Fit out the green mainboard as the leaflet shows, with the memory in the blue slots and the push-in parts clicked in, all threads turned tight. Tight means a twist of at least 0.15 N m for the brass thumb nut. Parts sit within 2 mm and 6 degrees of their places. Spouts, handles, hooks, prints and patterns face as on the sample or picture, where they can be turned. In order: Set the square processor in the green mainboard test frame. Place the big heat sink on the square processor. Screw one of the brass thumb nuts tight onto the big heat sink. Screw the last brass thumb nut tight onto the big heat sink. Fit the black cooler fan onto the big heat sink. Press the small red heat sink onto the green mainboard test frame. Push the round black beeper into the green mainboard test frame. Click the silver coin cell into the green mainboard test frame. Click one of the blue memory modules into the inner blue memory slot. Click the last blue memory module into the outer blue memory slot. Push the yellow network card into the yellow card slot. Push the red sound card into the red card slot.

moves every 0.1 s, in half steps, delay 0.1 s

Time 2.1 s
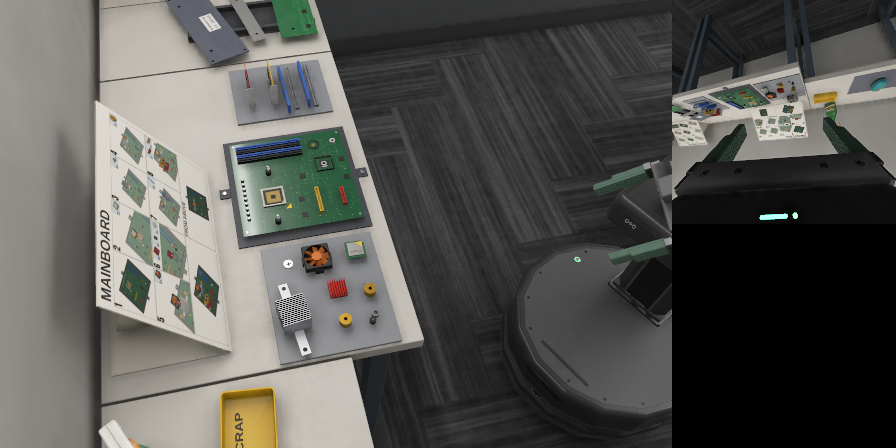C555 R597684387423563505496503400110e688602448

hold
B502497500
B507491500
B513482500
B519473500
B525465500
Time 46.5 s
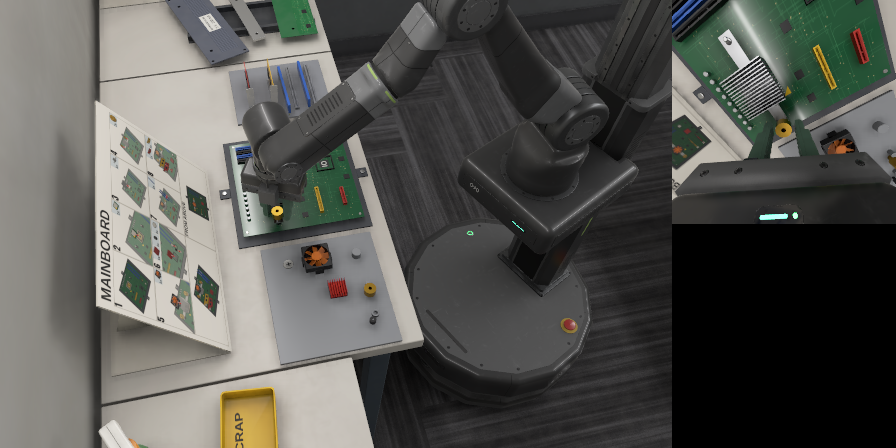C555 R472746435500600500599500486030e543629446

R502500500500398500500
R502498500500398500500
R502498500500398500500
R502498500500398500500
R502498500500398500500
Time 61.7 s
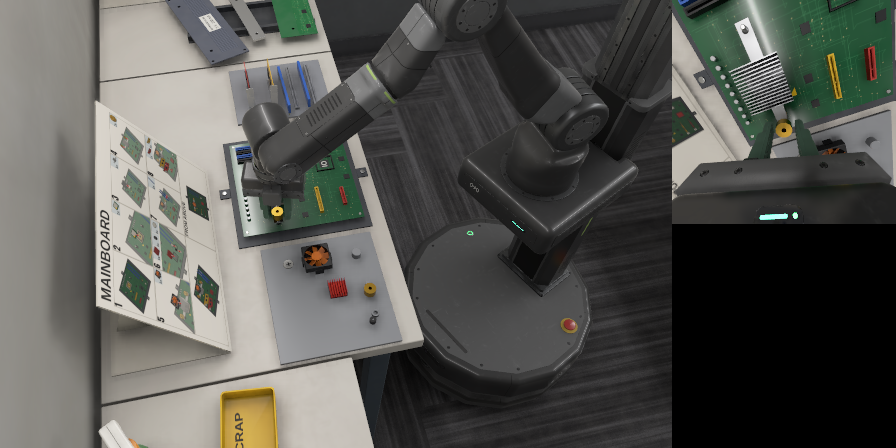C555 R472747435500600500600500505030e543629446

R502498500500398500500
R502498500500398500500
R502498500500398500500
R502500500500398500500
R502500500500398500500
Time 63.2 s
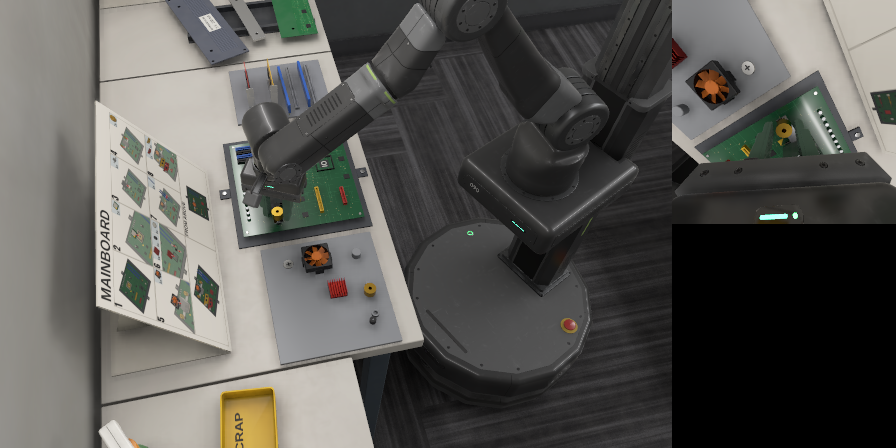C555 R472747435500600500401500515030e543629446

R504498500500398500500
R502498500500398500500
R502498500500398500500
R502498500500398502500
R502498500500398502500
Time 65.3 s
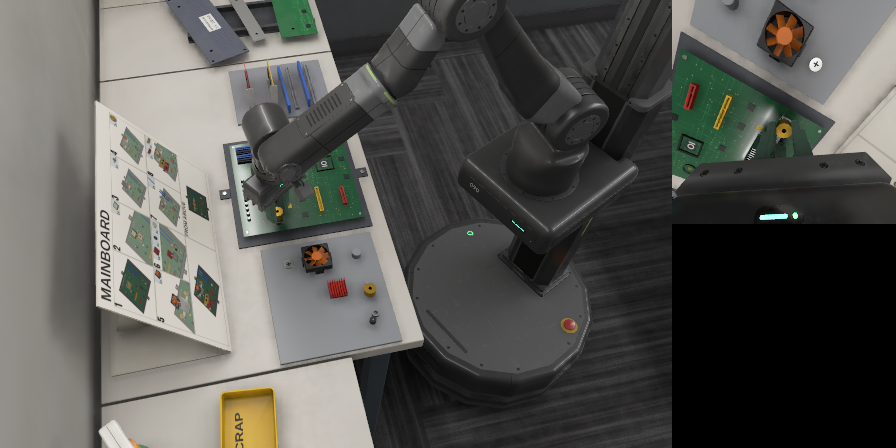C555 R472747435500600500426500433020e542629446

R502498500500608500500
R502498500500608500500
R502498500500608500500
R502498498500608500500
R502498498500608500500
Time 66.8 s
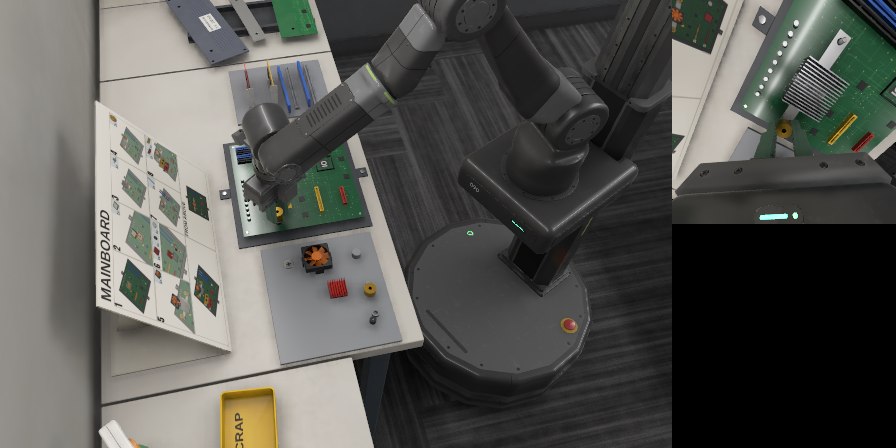C555 R472747435500600500572500569020e542629446

R502498498500562500500
R502498498500522500500
hold
hold
R502498500500502502510
hold
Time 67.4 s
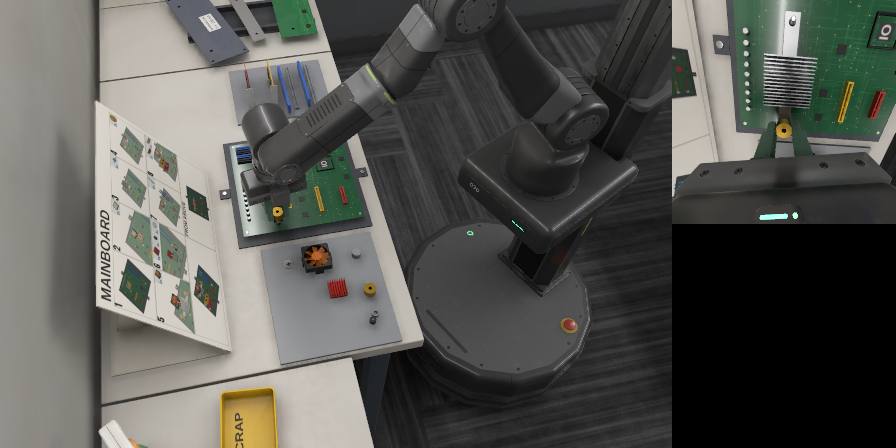C555 R472747435500600500593500538021e542629446

hold
hold
hold
hold
hold
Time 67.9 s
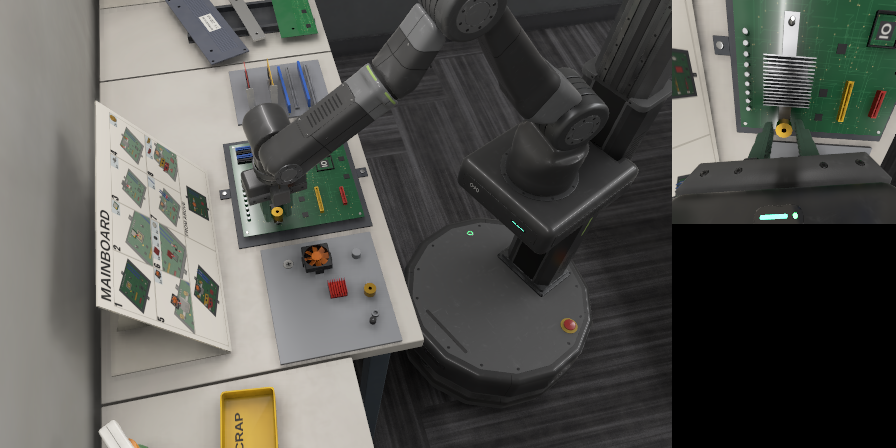C555 R472747435500600500593500537031e543629446

hold
R502480498
R509460495
R531454476500498500500
R554462456500494500500
R570474442500492500500
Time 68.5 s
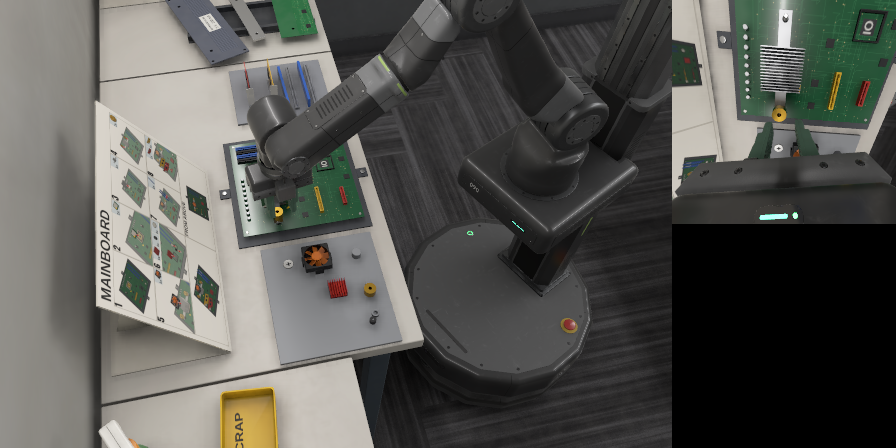C555 R476739431500600500592500538031e547625446

R574486437500492500503
R577494433500492500500
R577498433498490498504
R576500437498490498500
R574500439500492500500
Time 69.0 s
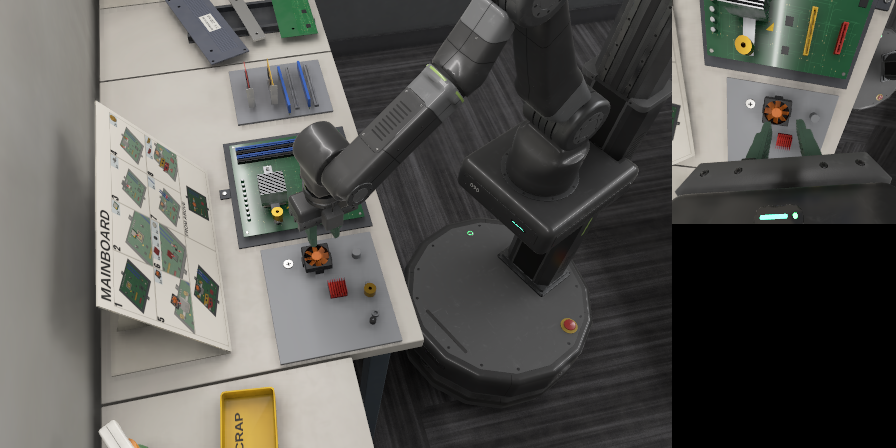C555 R497737413500600500589500546035e561618440

R570502442500494500500
R561506449500494500500
R547512459498494500500
R538516468
R529518479500498500500
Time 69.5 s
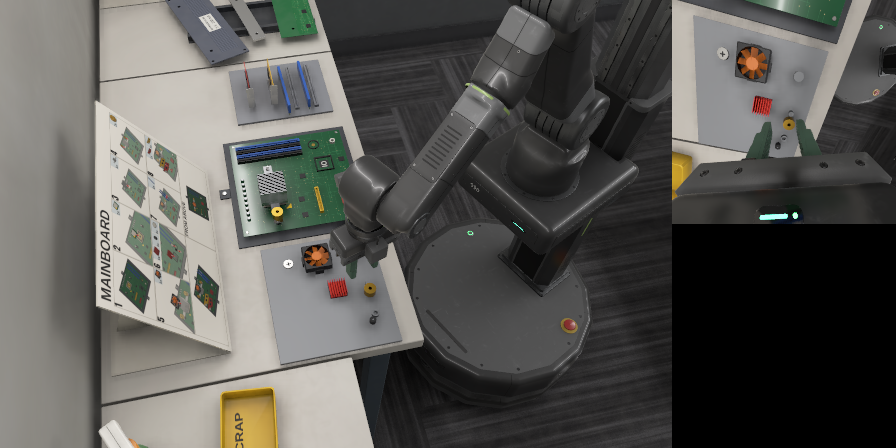C555 R513739399500600500586500551035e570616434

R520520486
R511516493
R504510499498498500500
R502504502
hold
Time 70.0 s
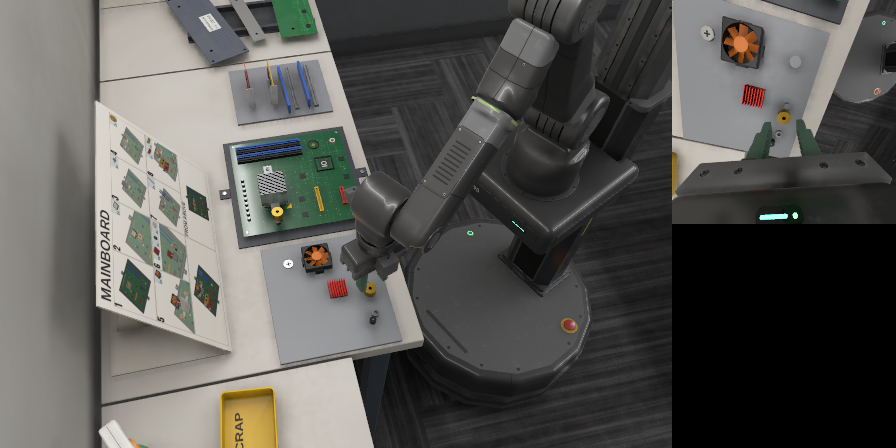C555 R517744396500600500585500553035e571618430

hold
hold
hold
R500500502
hold
R500498502
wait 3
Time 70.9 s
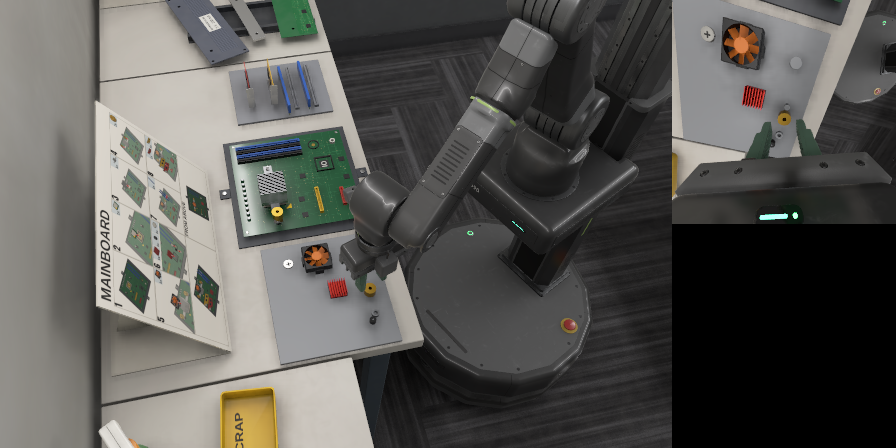C555 R516744397500600500585500553035e570618431

R502518502
R502538502
R502542502
R502534502
R502518502
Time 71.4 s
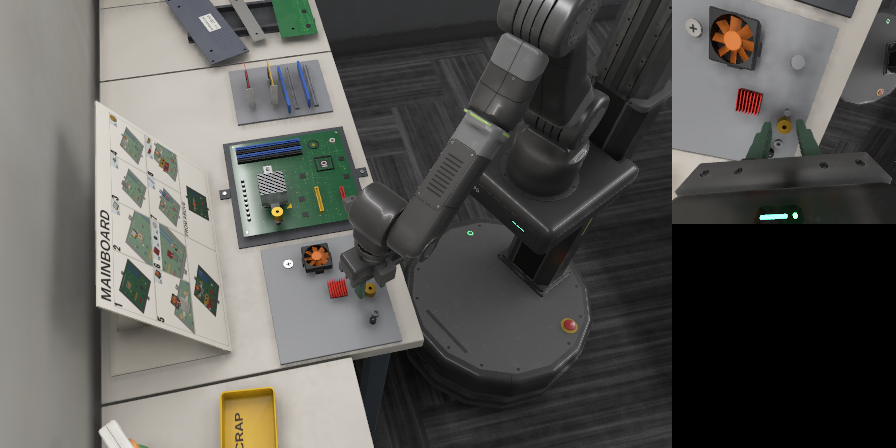C555 R516751397500600500585500553035e567621427

R502504502500500500500
hold
R500498500500500500480
R500498500
hold
hold
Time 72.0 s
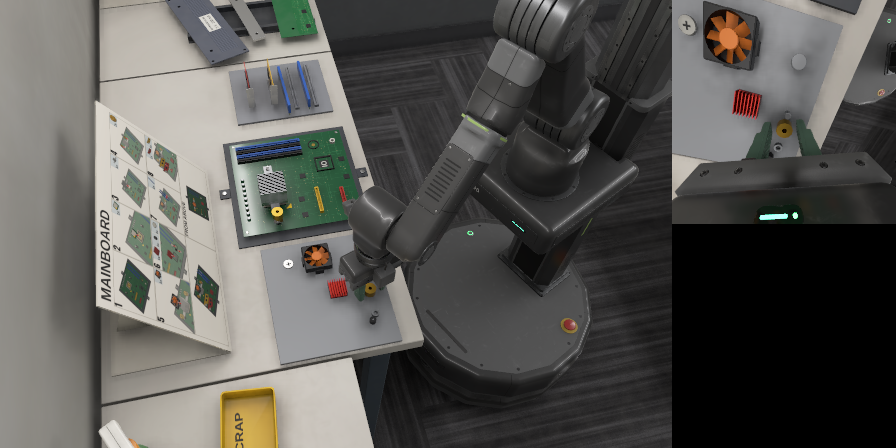C555 R516753397500600500585500553035e566622426

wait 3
R502498502500500500490
hold
hold
R500478502
R498454504500498500500
R492430515500490500500
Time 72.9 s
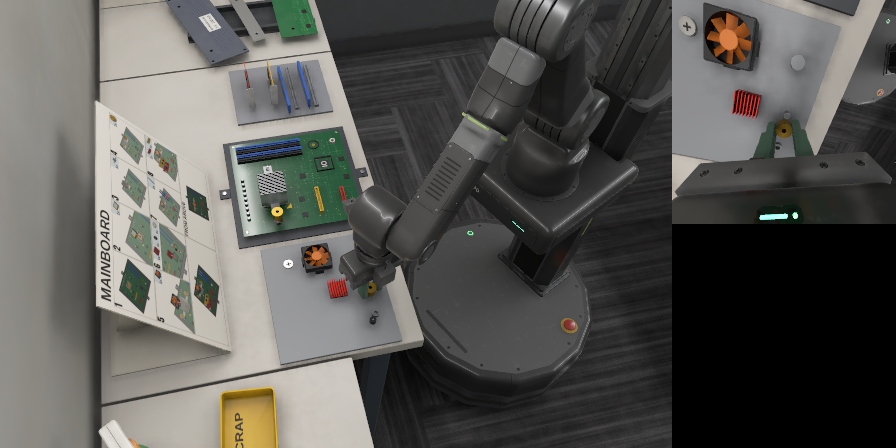C555 R516750397500600500585500553022e568620429

R483418526500482500500
R473426539500474500500
R466446548500466500500
R463466552500462500500
R463480554502462500500
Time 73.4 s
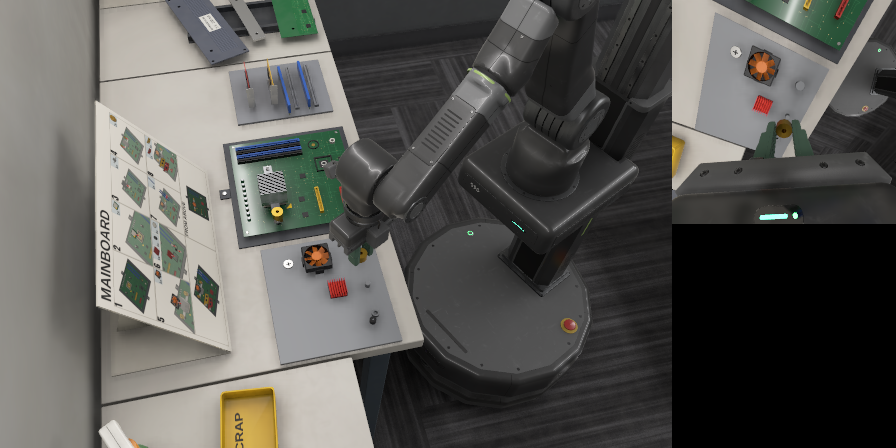C555 R509732406500600499570500571022e572613440

R463490554502464500500
R463496552500464500500
R463498552500462500500
R463498552500462502500
R463498552500464502500
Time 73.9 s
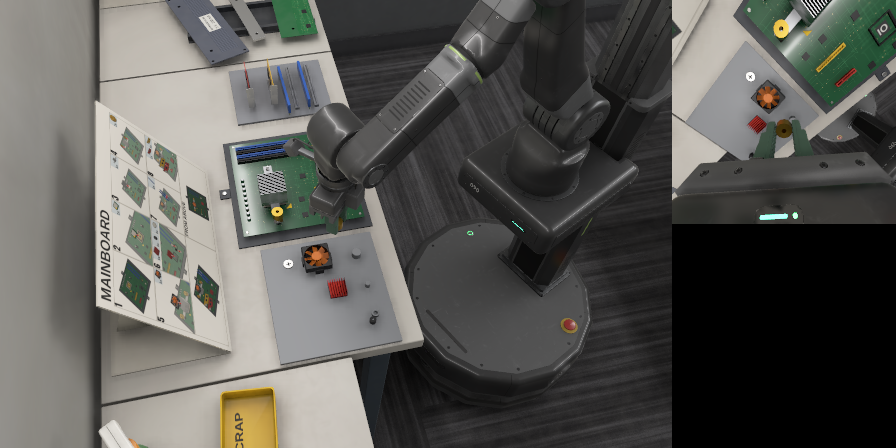C555 R499730419501600500543500590022e567614445

R465498554500464500500
R465500554502462500500
R463500552502462500500
R464498550500462500500
R463498552500464502500
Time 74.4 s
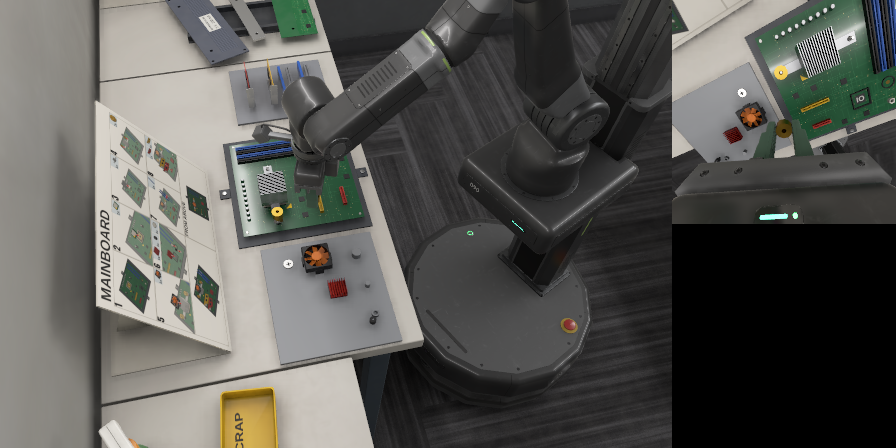C555 R489730434500600500509500600022e561616450

R465498554500464502500
R465498552500462500500
R466498550502462500500
R464500550502464502500
R463504552500464500500
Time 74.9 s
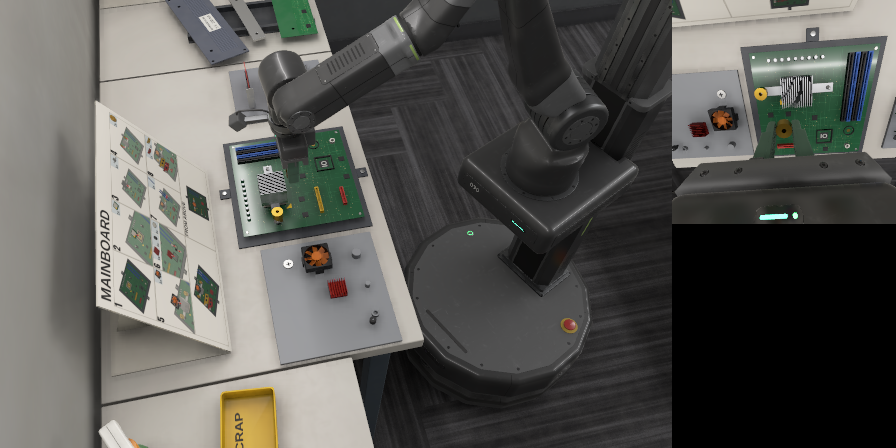C555 R478730449500600500473500596022e554618455

R465508552500464500500
R468514546500466502500
R473516543500468502500
R477524536502474500500
R480530528502480500500
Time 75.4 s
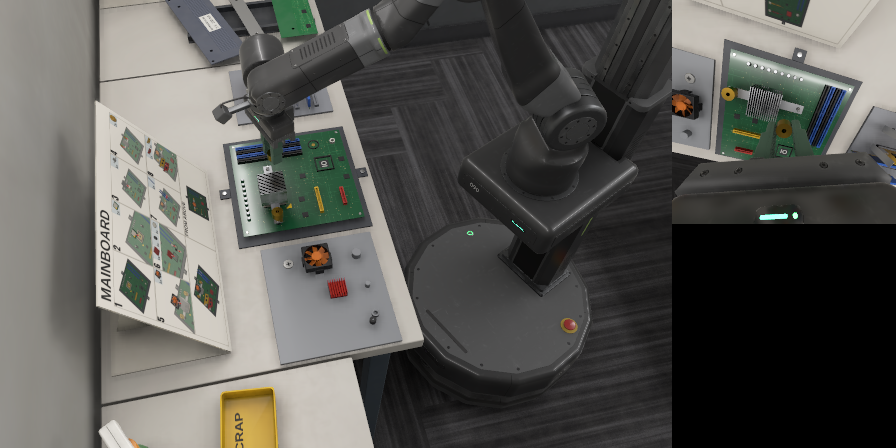C555 R468734463500600499441501580022e544625461

R488534517500488500500
R497530510500494502500
R500520504500496502500
R502512500
hold
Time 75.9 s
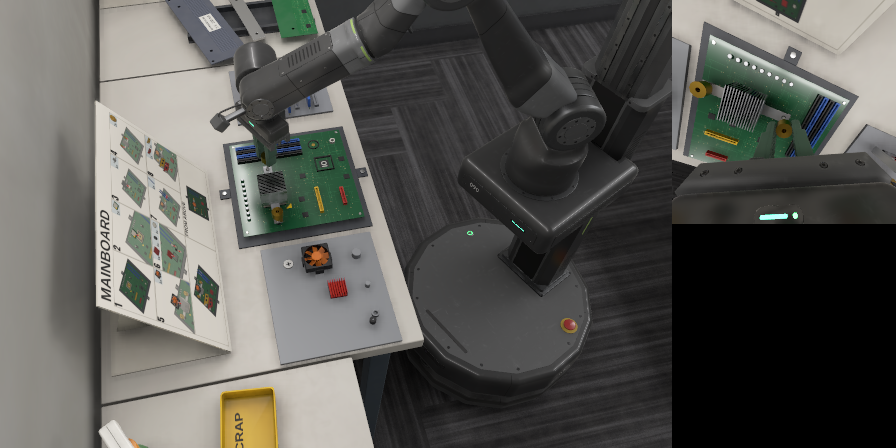C555 R465742467500600500434500575022e539628462

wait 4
R504498499
hold
hold
hold
R502506500
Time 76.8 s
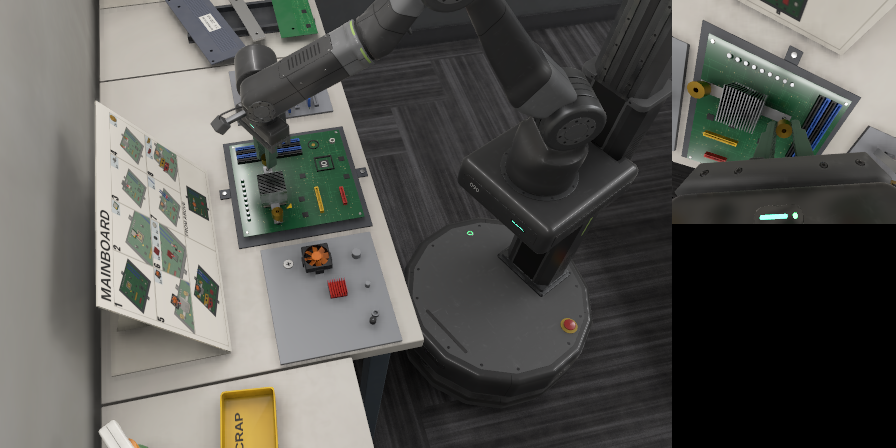C555 R465743466500600500434500575022e539628461

R502512498
R502514498
R504510500
R504506500
hold
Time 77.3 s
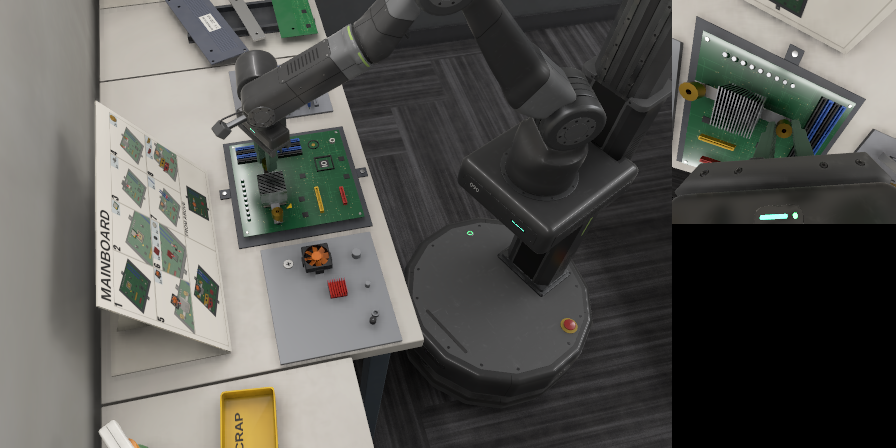C555 R465746466500600500434500575022e537630461

hold
R502502500500542500500
R502502500500586500500
R502502500500600500500
R502502498500602500500
R502502498500602500500
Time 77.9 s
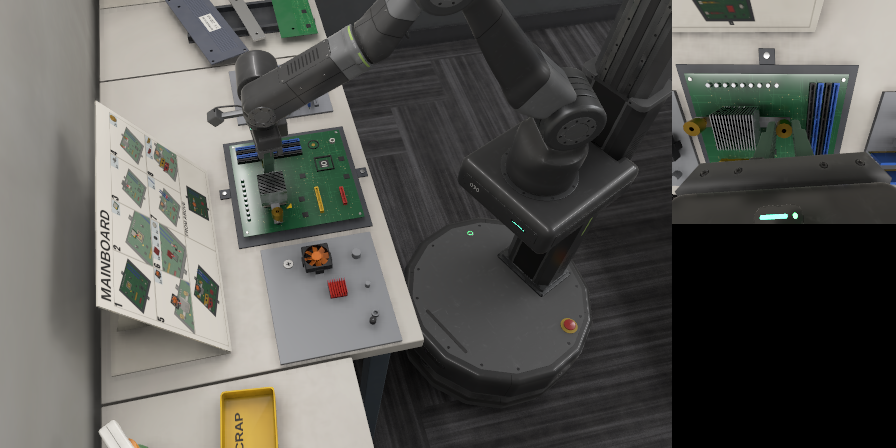C555 R465746466500600500488500599022e537630461

R502500498500602500500
R502500498500602500500
R502500498500602500500
R502500498500602500500
R502500498500602500500
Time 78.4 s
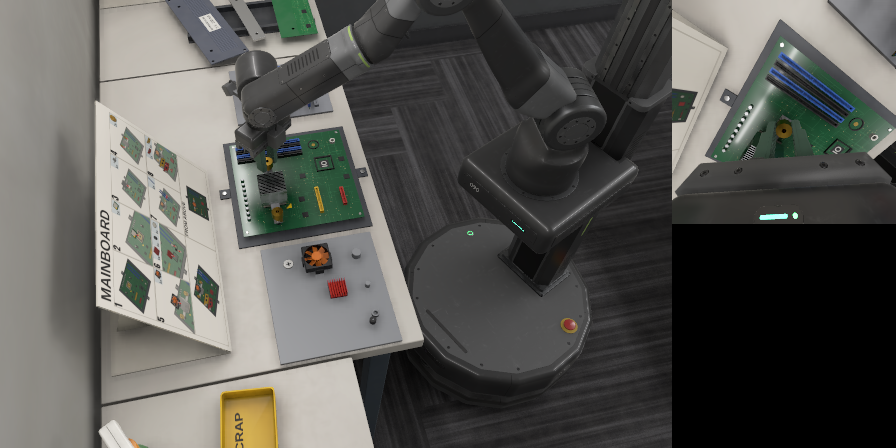C555 R465746467500600500569500573022e537630461

R502500498498602500500
R502500498498600500500
R502500498500600500500
R502500498500602500500
R502500498500602500500
